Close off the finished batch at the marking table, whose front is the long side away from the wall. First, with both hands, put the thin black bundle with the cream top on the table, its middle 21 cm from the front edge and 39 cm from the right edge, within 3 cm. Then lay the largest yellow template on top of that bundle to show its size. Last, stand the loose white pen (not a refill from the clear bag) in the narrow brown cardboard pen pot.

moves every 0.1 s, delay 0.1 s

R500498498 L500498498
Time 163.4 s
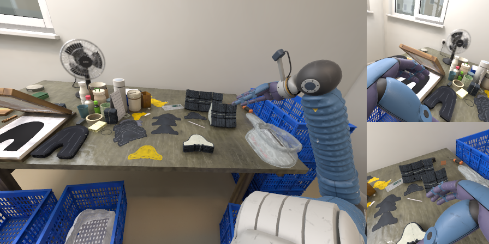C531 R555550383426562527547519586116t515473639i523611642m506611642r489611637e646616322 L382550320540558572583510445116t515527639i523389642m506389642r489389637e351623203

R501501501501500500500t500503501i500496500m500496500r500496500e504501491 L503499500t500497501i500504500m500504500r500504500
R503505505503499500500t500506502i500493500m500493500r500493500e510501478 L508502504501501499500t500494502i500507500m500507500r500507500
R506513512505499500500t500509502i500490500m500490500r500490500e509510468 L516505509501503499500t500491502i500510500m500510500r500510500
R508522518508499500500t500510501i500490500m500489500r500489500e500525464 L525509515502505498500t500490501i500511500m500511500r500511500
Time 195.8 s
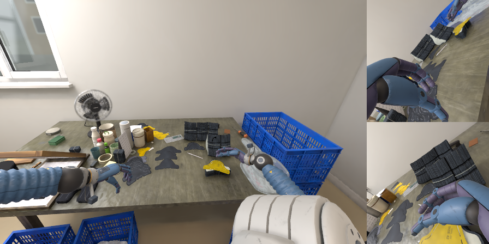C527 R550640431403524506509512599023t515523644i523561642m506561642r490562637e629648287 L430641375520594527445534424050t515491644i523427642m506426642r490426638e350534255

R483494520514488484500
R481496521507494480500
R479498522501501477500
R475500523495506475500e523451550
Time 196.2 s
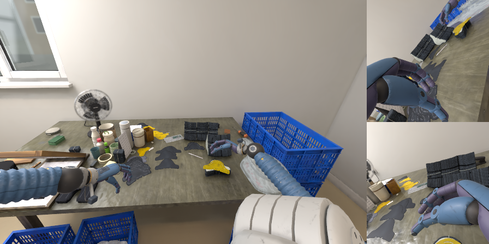C527 R542640440413549500500499600023t515523644i523561642m506561642r490562637e635637304 L430641374520594527445534424050t515491644i523427642m506426642r490426638e349534255

R474501525492510473500e512455558
R473501526491513472500
R473502526491513472500
R475502525492512473500
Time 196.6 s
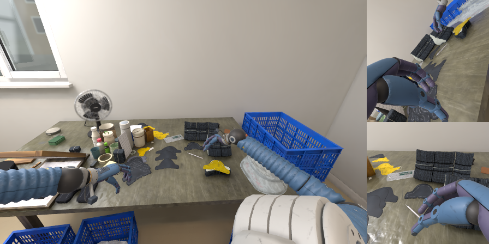C527 R532644452439579504518509598023t515523644i523561642m506561642r490562637e637619330 L430641374520594527445534424050t515491644i523427642m506426642r490426638e349534255

R478502523492511475500
R480503520493510479500 L500498498
R482505516494508482500e476451557
R484507514495507483500e473458550
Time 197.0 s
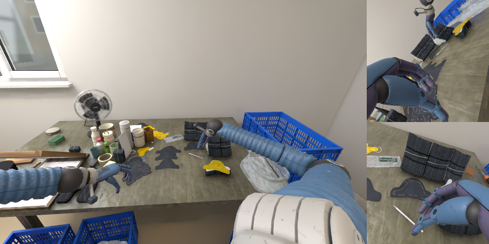C527 R525647460467595501535511593023t515523644i523561642m506561642r490562637e629598357 L430641374520594527445534424050t515491644i523427642m506426642r490426638e349534254

R487507512496506486500e474462542
R492506508498504491500
R495506504498502494500
R495507502498502495500
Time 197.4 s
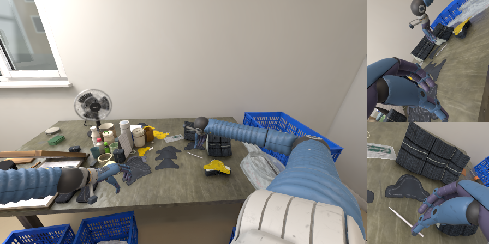C527 R521652465482598498543509590023t515523644i523561642m506561642r490562637e621583370 L430641374520594527445534424050t515491644i523427642m506426642r490426638e350534254

R497506503499502496500
R500506504499502496500
R498508503498502495500
R494514504498503493500
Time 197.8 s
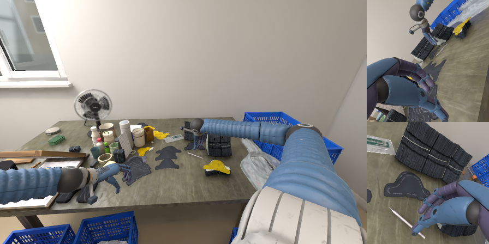C527 R521656467489599496546508588023t515523644i523561642m506561642r490562637e615580375 L430641374520594527445534424050t515491644i523427642m506426642r490426638e350534254

R491520505498503493500
R492518505498503494500
R495511503499502496500
R498503500500501498500
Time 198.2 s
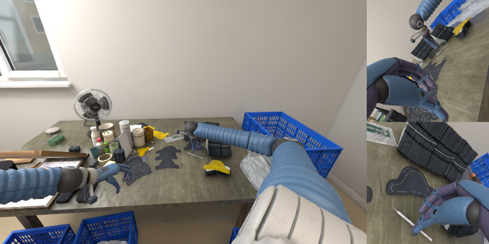C527 R518663469497600493551507586023t515523644i523561642m506561642r490562637e607596377 L430641374520594527445534424050t515491644i523427642m506426642r490426638e350534254

R500499498500500499500
hold
hold
R500498499
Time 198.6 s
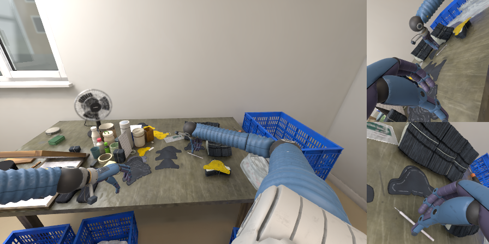C527 R518664469498600493551507586023t515523644i523561642m506561642r490562637e606597377 L430640374520594527445534424050t515491644i523427642m506426642r490426638e350534254

hold
R501499499t500501500r500498500
R502502498t500505500i500498499m500499500
R503506497t500501500i500499500r500499500
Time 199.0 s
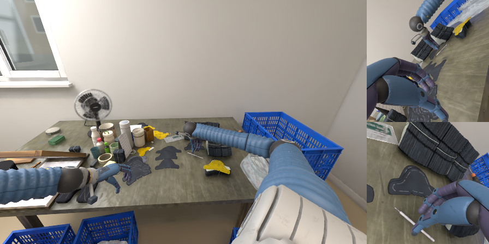C527 R518665469498600493551507586022t515524644i523560642m506561642r490560637e606597377 L430641374520594527445534424050t515491644i523427642m506426642r490426638e350534254

R503510497t500502500i500499500
R503510497t500498500m500498500
R502509498t500499500i500499500
R501506498
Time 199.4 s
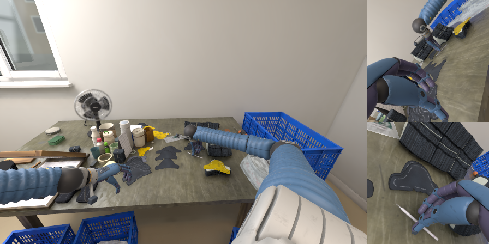C527 R519670469498600493551507586020t515525644i523559642m506559642r490560637e607598376 L430641374520594527445534424050t515491644i523427642m506426642r490426638e350534254

R500503498
hold
R500499498
Rt500502500i500499500m500499500r500499500
Rt500505499i500496500m500496500r500495500
hold
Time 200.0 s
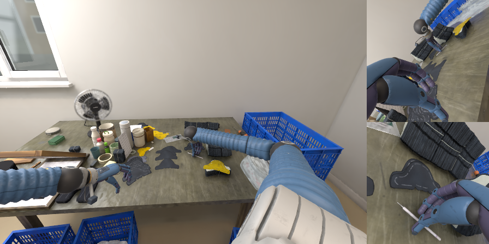C527 R519671469498600493551507586018t515525644i523558642m506558642r490560637e606599376 L430641374520594527445534424050t515491644i523427642m506426642r490426638e350534254

Rt500505499i500496500m500496500r500495500
Rt500505499i500496500m500496500r500495500
Rt500505499m500496500r500495500
Rt500505499i500496500m500496500r500495500
